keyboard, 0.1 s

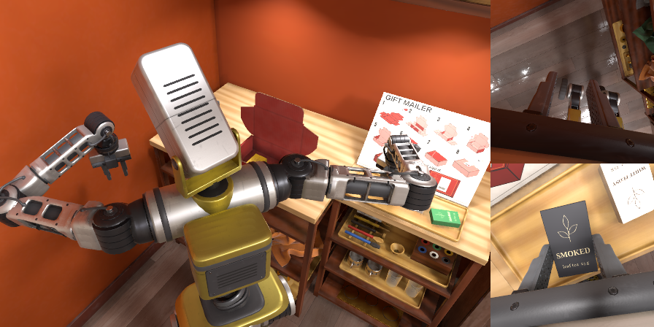R 507 960 938, 16 98 14, 65 0 -76, 51. L -413 801 838, -5 99 13, 93 0 36, 40. Base. Camera 1036, -1 67 74, 100 2 0

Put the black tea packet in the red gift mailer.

R> a23 r4 w5 q1 x11
